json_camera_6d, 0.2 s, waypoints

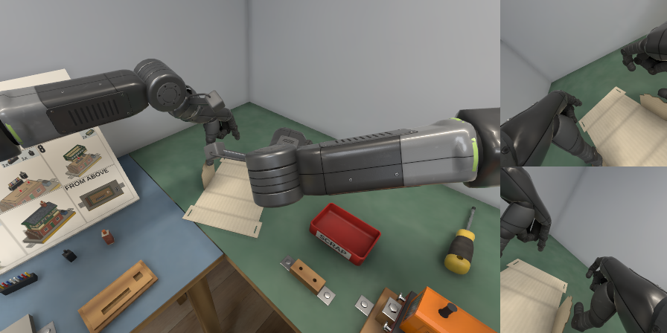R 67 -11 526, 7 38 92, 33 -88 34, 33, tips 16 14 109, 16 80 110, 6 44 74, -10 40 66, -21 39 60. L -63 -48 581, 13 77 63, -52 59 -62, 70, tips 15 12 123, 15 -103 125, 6 -44 74, -10 -40 66, -22 -39 60. Base. Head 4 30. Camera 409, -1 -77 -64
{"right": {"position": [0.067, -0.011, 0.526], "rotation": [-0.941, -0.278, 0.191, 0.329, -0.881, 0.341], "gripper": 0.033, "thumb": [0.016, 0.014, 0.109], "index": [0.016, 0.080, 0.110], "middle": [0.006, 0.044, 0.074], "ring": [-0.010, 0.040, 0.066], "little": [-0.021, 0.039, 0.060]}, "left": {"position": [-0.063, -0.048, 0.581], "rotation": [0.847, 0.242, -0.474, -0.515, 0.594, -0.618], "gripper": 0.070, "thumb": [0.015, 0.012, 0.123], "index": [0.015, -0.103, 0.125], "middle": [0.006, -0.044, 0.074], "ring": [-0.010, -0.040, 0.066], "little": [-0.022, -0.039, 0.060]}, "base": [0.000, 0.000, 0.000], "head": [0.070, 0.525]}

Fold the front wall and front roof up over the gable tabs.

{"right": {"position": [0.063, -0.007, 0.531], "rotation": [-0.941, -0.278, 0.191, 0.329, -0.881, 0.340], "gripper": 0.033, "thumb": [0.016, 0.014, 0.109], "index": [0.016, 0.080, 0.110], "middle": [0.006, 0.044, 0.074], "ring": [-0.010, 0.040, 0.066], "little": [-0.022, 0.039, 0.060]}, "left": {"position": [-0.063, -0.048, 0.581], "rotation": [0.847, 0.242, -0.474, -0.515, 0.594, -0.618], "gripper": 0.070, "thumb": [0.015, 0.012, 0.123], "index": [0.015, -0.106, 0.123], "middle": [0.006, -0.044, 0.074], "ring": [-0.010, -0.040, 0.066], "little": [-0.021, -0.039, 0.059]}, "base": [0.000, 0.000, 0.000], "head": [0.070, 0.523]}
